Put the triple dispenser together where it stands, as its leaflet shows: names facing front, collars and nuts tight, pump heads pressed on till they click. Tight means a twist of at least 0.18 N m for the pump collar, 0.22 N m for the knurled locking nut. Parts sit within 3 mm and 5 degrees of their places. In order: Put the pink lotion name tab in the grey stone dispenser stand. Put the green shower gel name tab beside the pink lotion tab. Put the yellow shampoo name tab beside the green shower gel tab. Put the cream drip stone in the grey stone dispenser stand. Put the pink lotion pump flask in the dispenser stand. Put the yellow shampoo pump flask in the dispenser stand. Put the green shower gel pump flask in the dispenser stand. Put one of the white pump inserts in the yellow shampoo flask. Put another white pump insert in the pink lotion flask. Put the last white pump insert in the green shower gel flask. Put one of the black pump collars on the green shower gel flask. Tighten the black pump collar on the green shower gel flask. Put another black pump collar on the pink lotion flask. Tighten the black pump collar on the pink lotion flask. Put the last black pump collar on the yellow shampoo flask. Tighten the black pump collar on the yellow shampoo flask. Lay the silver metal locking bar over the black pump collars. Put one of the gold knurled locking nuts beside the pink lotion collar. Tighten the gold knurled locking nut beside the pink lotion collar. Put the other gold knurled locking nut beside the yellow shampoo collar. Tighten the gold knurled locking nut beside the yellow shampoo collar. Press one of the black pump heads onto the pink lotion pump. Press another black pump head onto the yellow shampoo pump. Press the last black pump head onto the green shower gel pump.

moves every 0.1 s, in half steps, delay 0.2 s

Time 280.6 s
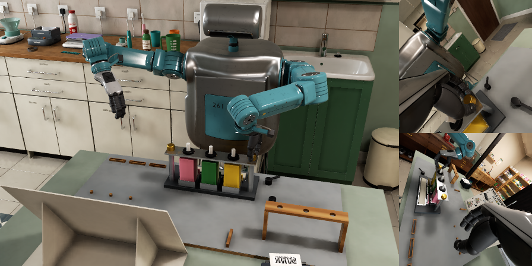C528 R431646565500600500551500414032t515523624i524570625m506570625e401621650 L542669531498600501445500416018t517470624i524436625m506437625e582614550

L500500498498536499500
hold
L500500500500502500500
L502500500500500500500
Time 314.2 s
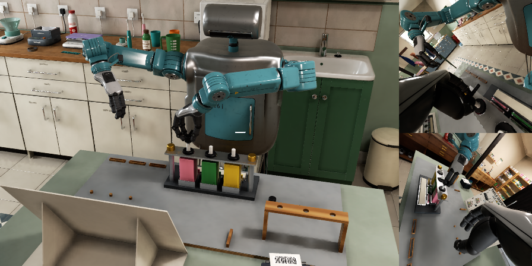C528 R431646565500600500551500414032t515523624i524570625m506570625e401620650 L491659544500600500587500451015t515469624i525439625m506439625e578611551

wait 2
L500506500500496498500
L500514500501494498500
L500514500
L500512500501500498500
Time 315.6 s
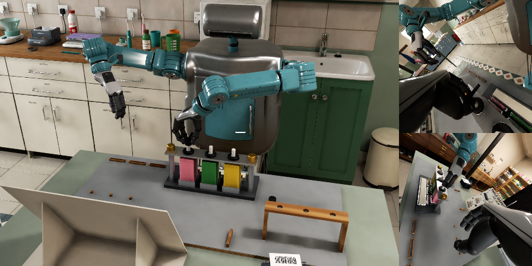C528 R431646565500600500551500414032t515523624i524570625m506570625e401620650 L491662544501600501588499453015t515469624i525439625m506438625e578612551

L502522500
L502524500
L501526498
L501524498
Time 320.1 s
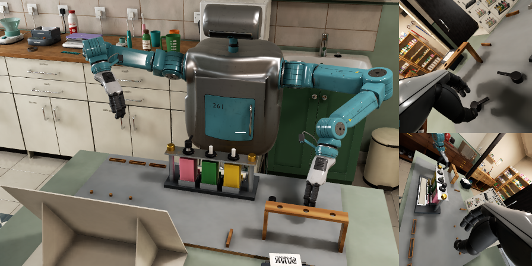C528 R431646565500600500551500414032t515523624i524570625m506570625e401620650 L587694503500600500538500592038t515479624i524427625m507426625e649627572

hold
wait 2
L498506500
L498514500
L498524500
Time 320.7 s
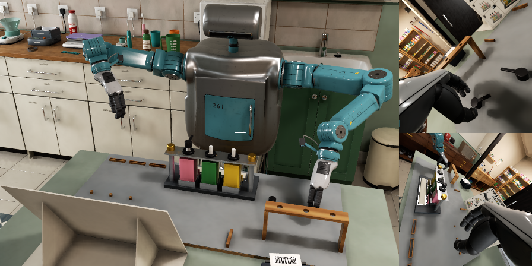C528 R431646565500600500551500414032t515523624i524570625m506570625e401620650 L587695502500600500536500593038t515479624i524427625m507426625e649627572

L498530500
L498526500
L498518500
L500510500
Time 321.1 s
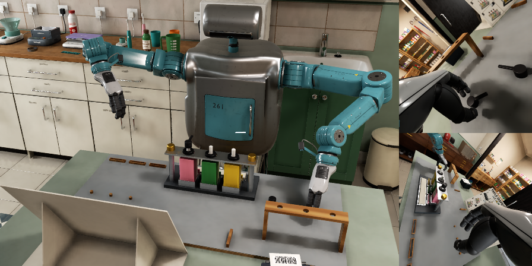C528 R431646565500600500551500414032t515523624i524570625m506570625e401620650 L587700503500600500536500593038t515479624i524427625m507426625e648629571

hold
hold
hold
Lt500494500i500506500m500506500
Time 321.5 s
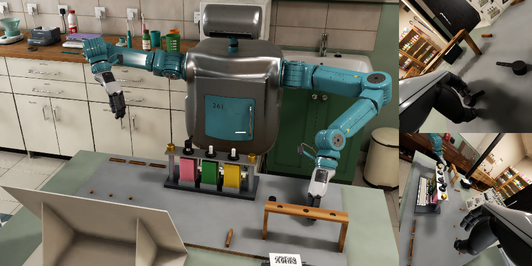C528 R431646565500600500551500414032t515523624i524570625m506570625e401620650 L587702503500600500536500593038t515479624i524427625m507426625e648629571

L500502500t500489500i500511500m500512500
Lt500488500i500512500m500513500
Lt500498499i500502499m500502499
Lt501490497i499505498m499504497
Lt502479493i498509497m499509496
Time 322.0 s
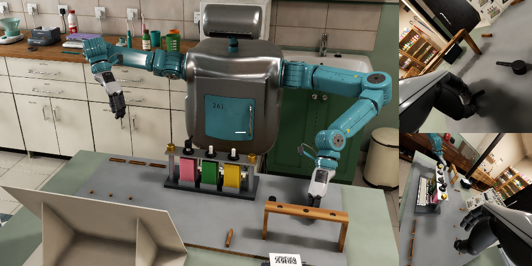C528 R431646565500600500551500414032t515523624i524570625m506570625e401620650 L587702503500600500536500593019t515471625i524437626m507437626e648630571

Lt503474490i498513496m499512495
hold
L498494500t502476491i498514496m500512495
L497484503i498514495
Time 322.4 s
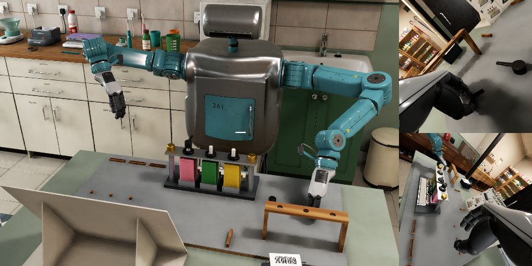C528 R431646565500600500551500414032t515523624i524570625m506570625e401620650 L587702503500600500536500593015t516467623i524437625m506438625e648630571

L491464506498506500500
L484444508500516500500
L472422513500526500500
L462408520500534500500e499466504
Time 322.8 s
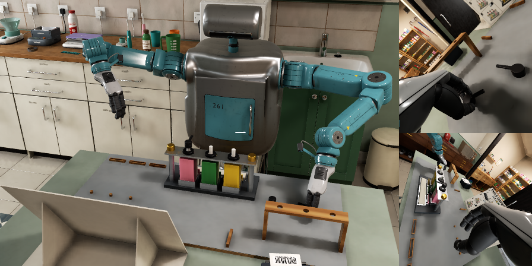C528 R431646565500600500551500414032t515523624i524570625m506570625e401620650 L586697504500600500539500592015t515468623i525438625m506438625e649628572

L455400524500540500500e493462504
L449396527500542500500
L447398528502544500500
L445402528502544500500
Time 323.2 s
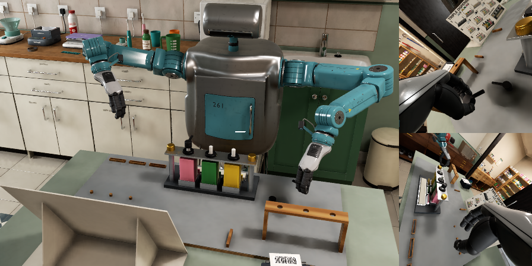C528 R431646565500600500551500414032t515523624i524570625m506570625e401619650 L577677508500600499562501579015t515468623i525438625m506438625e648621573

L437418535502544500500
L427440539500544500500e463468476
L412466545500544500500e458474472
L404488551502544500500e450482465
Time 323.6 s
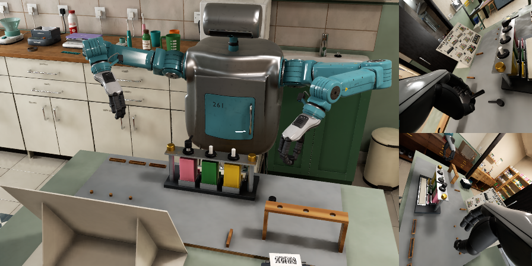C528 R431646565500600500551500414032t515523624i524570625m506570625e401620650 L564657515501600500584500554015t515468623i525438625m506438625e642614569

L398504555502544500500e443488461
L398514555500542502500e436492461
L410518550500538502500t504475491
L424518542500532500500
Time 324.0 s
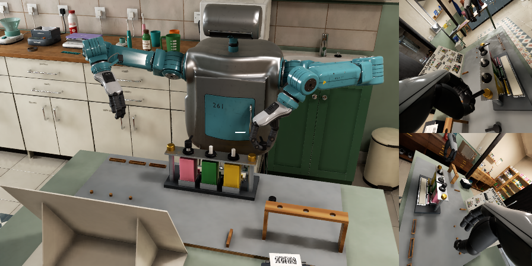C528 R431646565500600500551500414032t515523624i524570625m506570625e401620650 L543655526501600499597499524015t515468623i525438625m506438625e629611560

L445512528500524502500
L468508519500514502500
L485504508500506502500
hold
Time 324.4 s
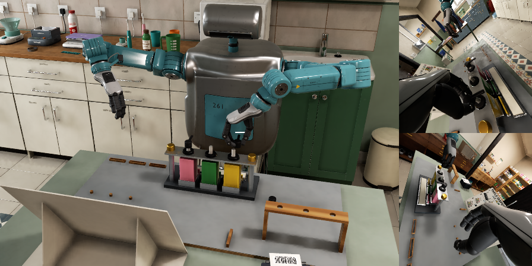C528 R431646565500600500551500414032t515523624i524570625m506570625e401620650 L529659534501600499600499502015t515468624i525438625m506438625e620612555

L500500500
hold
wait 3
L502508500501502498500
L501516498503504495500
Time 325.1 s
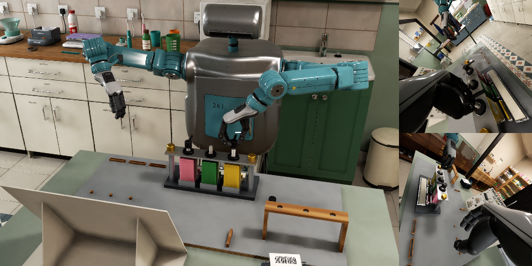C528 R431646565500600500551500414032t515523624i524570625m506570625e401620650 L527659535500600499600500501015t515468624i525438625m506438625e620612555

L501516498503504495500
L500512500
L500506500
hold
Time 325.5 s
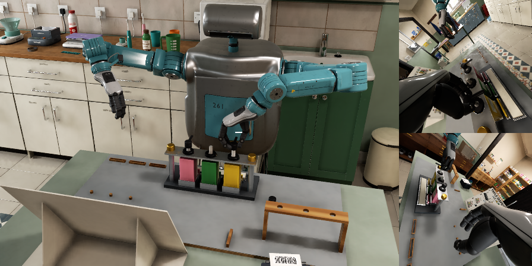C528 R431646565500600500551500414032t515523624i524570625m506570625e401620650 L528662534503600501600497499015t515468624i525438625m506437625e618613554

hold
L500508500
L500514500
L502518500
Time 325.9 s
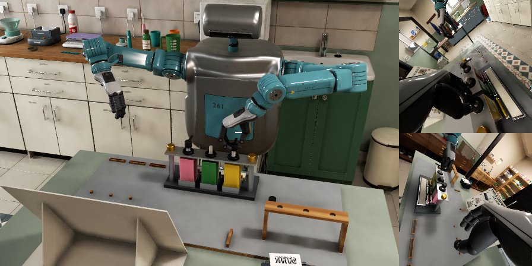C528 R431646565500600500551500414032t515523624i524570625m506570625e401620650 L528662534503600501600497499015t515468624i525438625m506438625e618613554

L502522500e498502500
L502524500
L502528501
hold
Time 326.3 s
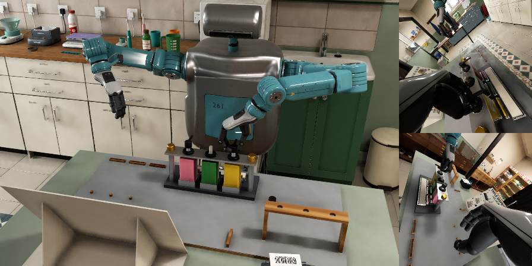C528 R431646565500600500551500414032t515523624i524570625m506570625e401620650 L528664534502600501600498499015t515468624i525438625m506438624e618613554

Lt504475490i497513496m499511496
L502510500
L502504500
L502504500
L502504500
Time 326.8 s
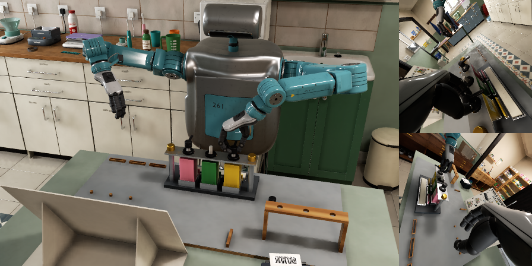C528 R431646565500600500551500414032t515523624i524570625m506570625e401620650 L528665535502600501600498499015t515467624i524438625m506438624e619614554

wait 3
Lt502487496i498507498m500506498
L500506500t499500500i500501500m500501500
Lt500501500i500499500m500499500
Lt500501500i500498500m500498500
L502500500t500501500i500498500m500498500
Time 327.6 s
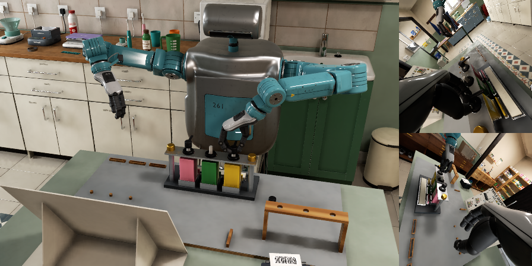C528 R431646565500600500551500414032t515523624i524570625m506570625e401620650 L528665535502600501600498499017t515469624i524437625m506437625e618614554

L502490500t500502500i500497500m500497500
L500474500t501509500i500491500m500491500
L500462500t501509500
L500462492500502500500i500495500m501495500
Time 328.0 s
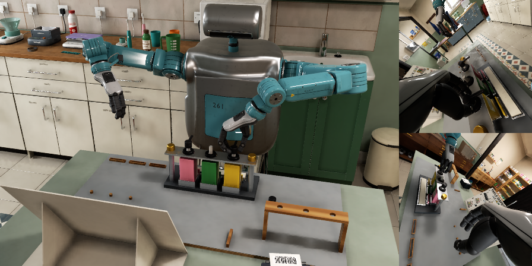C528 R431646565500600500551500414032t515523624i524570625m506570625e401620650 L528664534503600501600497499023t514471624i524433625m506434625e618613554

L501472481500504500500m501498500
L503500464500510500500
L505528447500514500500e480526485
L509554430500518500500e472540480
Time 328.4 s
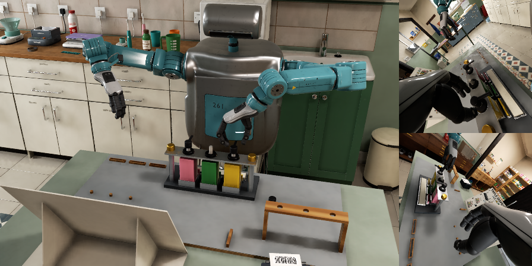C528 R431646565500600500551500414032t515523624i524570625m506570625e401620650 L528657532503600501600497496037t515479624i524427625m506427625e617613553

L517568421500522502500e470552479
L536562423500522502500e475552482
L554550430498522500500e484544487
L568540452498522500500e503530497
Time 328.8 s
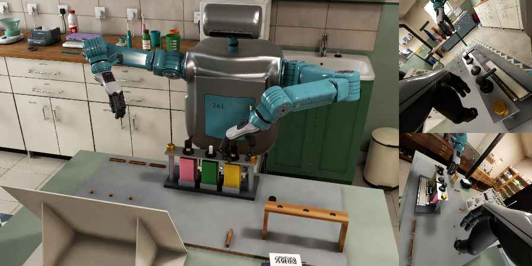C528 R431646565500600500551500414032t515523624i524570625m506570625e401620650 L531669517502600502598498482038t515479624i524427625m507427625e611623549

L578540476498522500500
L578552507498524500500
L568566530500524500500
L554570542500520500500
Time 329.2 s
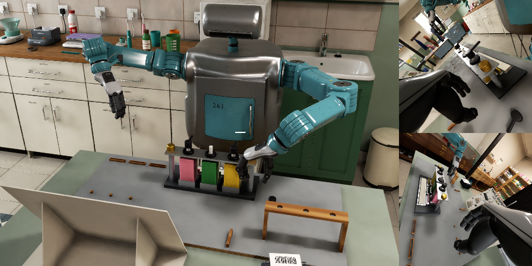C528 R431646565500600500551500414032t515523624i524570625m506570625e401620650 L546678508501600500594499466038t515479624i524427625m507427625e615630550

L543564540500516500500e544524518
L531548531500512500500e528514511
L518530520500508500500
L507514511
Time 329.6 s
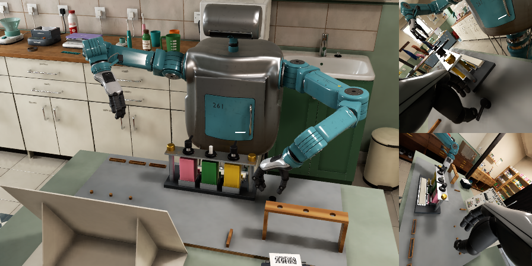C528 R431646565500600500551500414032t515523624i524570625m506570625e401620650 L558692517501600500588499453038t515479624i524427625m507427625e625636553

L503504503
hold
hold
hold
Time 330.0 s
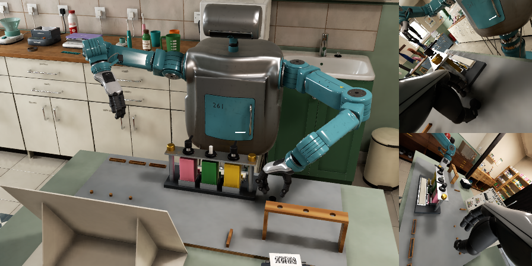C528 R431646565500600500551500414032t515523624i524570625m506570625e401620650 L559695518501600500587499451038t515479624i524427625m507427625e626636554

L500506500
L500514500
L500524498500500502500
L500530498
L500526500
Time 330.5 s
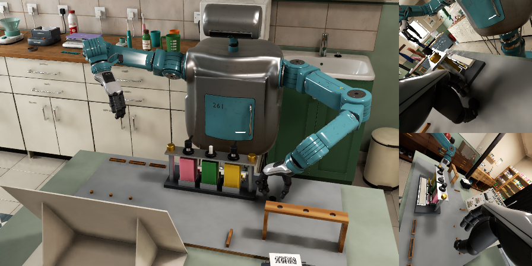C528 R431646565500600500551500414032t515523624i524570625m506570625e401620650 L559698518500600500587500451038t515479624i524427625m507427625e626638554

L500518500500498500500
L500508500
hold
hold
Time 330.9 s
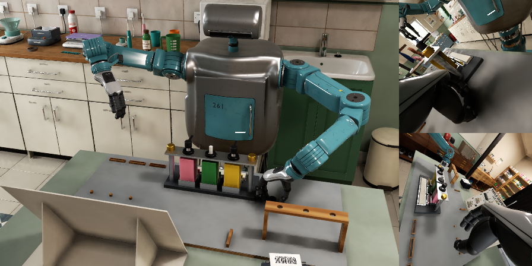C528 R431646565500600500551500414032t515523624i524570625m506570625e401620650 L559702518500600500587500451038t515479624i524427625m507427625e625640554

L500502500t500498500i500503500m500502500
Lt500492500i500509500m500508500
L500502500t500489500i500512500m500511500
Lt500490500i499508500m500511500
Lt500497500i499506500m500505500
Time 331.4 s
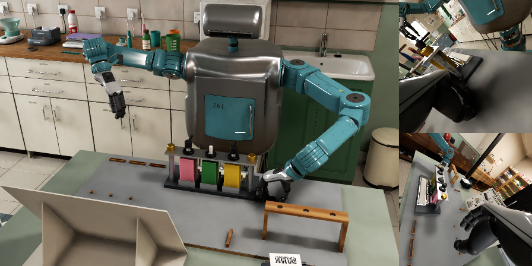C528 R431646565500600500551500414032t515523624i524570625m506570625e401620650 L559702518500600500587500452024t515473624i524435626m507434625e625640554

Lt500498499i499503499m500501499
Lt501486496i499508498m499506497
Lt502476491i498511496m499510495
L500492500t503473490i498513495m499512495
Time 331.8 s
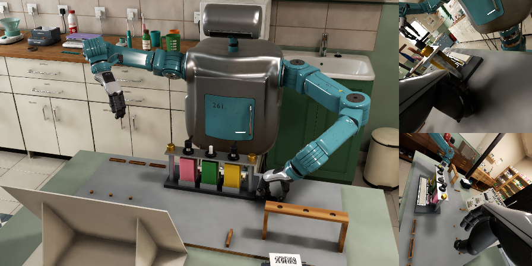C528 R431646565500600500551500414032t515523624i524570625m506570625e401620650 L559702518500600500587500451018t515470624i524439626m506437625e625640554

L500482500500496500500t503474490i498514495m500514495
L500464500500486500500m500514494
L500446500500472500500t502474490e526470512
L500428500500456500500m499513494e538458521
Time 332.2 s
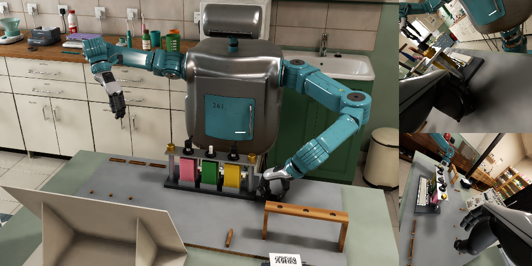C528 R431646565500600500551500414032t515523624i524570625m506570625e401620650 L559698518500600500590500456015t516469624i525440625m507438625e627639555

L500418500500440500500e549454531
L500414500500432502500e548456533
L500412500500428502500e542454535
L500412500500426500500e533452533
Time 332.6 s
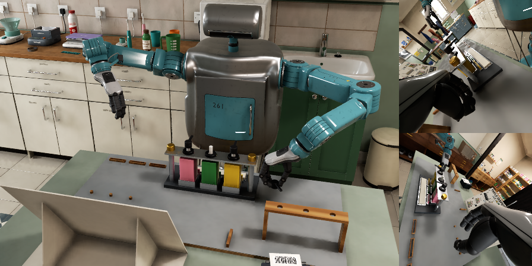C528 R431646565500600500551500414032t515523624i524570625m506570625e401620650 L559681518500600500600500495015t515469624i525440625m506438625e636629561

L498414500500426500500e523450527
L492418502500426502500e512448524
L487426505502426501500
L470444514502426500500
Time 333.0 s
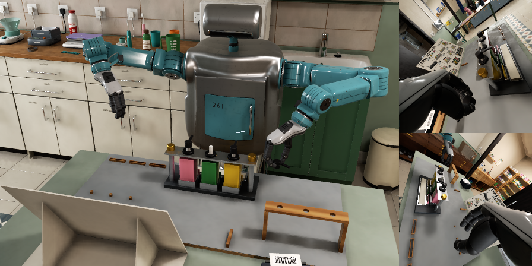C528 R431646565500600500551500414032t515523624i524570625m506570625e401620650 L559663518500600499588501548015t515469624i525440625m506438625e642618567

L452462521502424500500
L435482527500424500500
L424494532500424500500e401434468
L418498535500426500500e379432471
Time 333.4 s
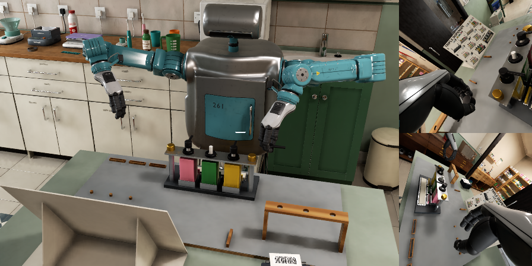C528 R431646565500600500551500414032t515523624i524570625m506570625e401620650 L549654522500600500549500587015t515469624i525440625m506438625e632607564

L418498535498426500500e362440478
L418500533498424500500e350452487
L418502535500424502500
L420506535500426502500
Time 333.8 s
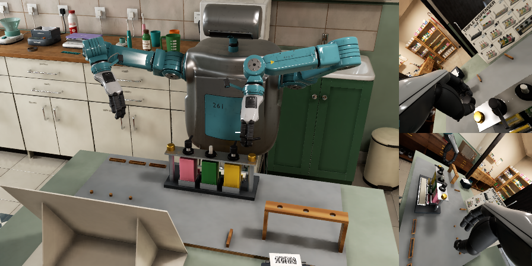C528 R431646565500600500551500414032t515523624i524570625m506570625e401620650 L532654530500600500496501600015t515469624i525440625m506438625e603594559

L422510532500428500500
L429516530500434500500
L441520528500444500500
L459520519500460500500e429534506
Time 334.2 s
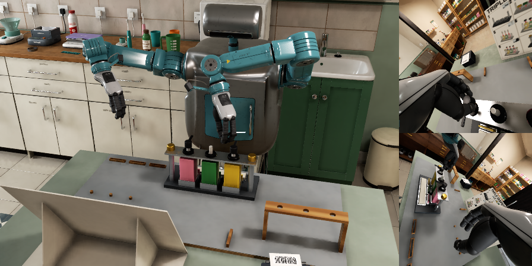C528 R431646565500600500551500414032t515523624i524570625m506570625e401620650 L515656537500600500446500584015t515469624i525440625m506438625e573594561

L476514510498474500500e460536496
L490508502e482526492
L498502500500498500500t504474490i496514495e495508497
hold
